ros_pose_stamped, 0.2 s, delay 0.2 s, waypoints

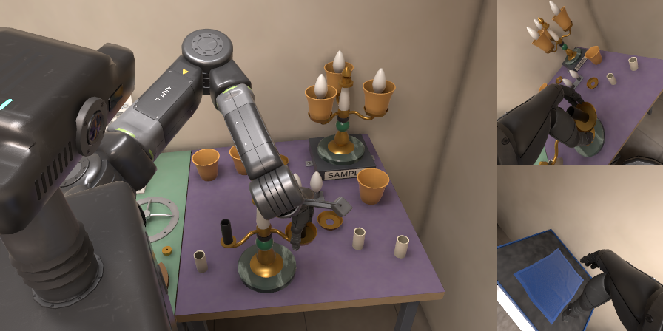R 339 -519 510, 0 0 -100, 100 0 0, 96, tips 15 -12 123, 21 106 124, 4 106 125, -13 107 122, -28 104 102. L 354 205 175, 0 0 -100, -64 -77 0, 59, tips 15 -8 125, 24 -82 126, 6 -83 125, -10 -43 56, -22 -42 51. Base. Camera 91 -308 811, 24 74 -62, 93 -37 -8
right_pose: {position: {x: 0.3389, y: -0.5189, z: 0.5099}, orientation: {x: 0.707, y: 0.707, z: 0.002, w: 0.001}}
right_gripper: {position: 0.0960}
right_thumb: {thumb_x: 0.0149, thumb_y: -0.0120, thumb_z: 0.1231}
right_index: {index_x: 0.0211, index_y: 0.1056, index_z: 0.1242}
right_middle: {middle_x: 0.0039, middle_y: 0.1063, middle_z: 0.1253}
right_ring: {ring_x: -0.0126, ring_y: 0.1067, ring_z: 0.1216}
right_little: {little_x: -0.0282, little_y: 0.1044, little_z: 0.1022}
left_pose: {position: {x: 0.3541, y: 0.2049, z: 0.1747}, orientation: {x: -0.939, y: 0.343, z: 0.000, w: 0.000}}
left_gripper: {position: 0.0591}
left_thumb: {thumb_x: 0.0150, thumb_y: -0.0083, thumb_z: 0.1247}
left_index: {index_x: 0.0239, index_y: -0.0822, index_z: 0.1256}
left_middle: {middle_x: 0.0058, middle_y: -0.0826, middle_z: 0.1250}
left_ring: {ring_x: -0.0100, ring_y: -0.0431, ring_z: 0.0556}
left_little: {little_x: -0.0220, little_y: -0.0422, little_z: 0.0506}
base: {forward: 0.0000, left: 0.0000, turn_left: 0.000}

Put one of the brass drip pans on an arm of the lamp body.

right_pose: {position: {x: 0.3395, y: -0.5185, z: 0.5097}, orientation: {x: 0.707, y: 0.707, z: 0.000, w: -0.001}}
left_pose: {position: {x: 0.3541, y: 0.2049, z: 0.1727}, orientation: {x: -0.939, y: 0.343, z: -0.001, w: -0.001}}
left_gripper: {position: 0.0560}
left_thumb: {thumb_x: 0.0160, thumb_y: -0.0083, thumb_z: 0.1247}
left_index: {index_x: 0.0239, index_y: -0.0812, index_z: 0.1256}
left_middle: {middle_x: 0.0058, middle_y: -0.0816, middle_z: 0.1250}
left_ring: {ring_x: -0.0102, ring_y: -0.0434, ring_z: 0.0555}
left_little: {little_x: -0.0214, little_y: -0.0417, little_z: 0.0509}
base: {forward: 0.0004, left: 0.0001, turn_left: -0.001}
